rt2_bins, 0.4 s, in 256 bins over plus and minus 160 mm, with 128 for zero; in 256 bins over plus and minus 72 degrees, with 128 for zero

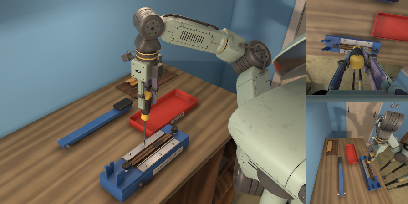R 579 130 247, 0 0 -100, 41 -91 0, 31. Base. Camera -90 548 793, 68 -45 -57, -53 -85 4

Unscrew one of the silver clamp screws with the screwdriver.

0 127 128 128 128 128 38 209 128 128 128
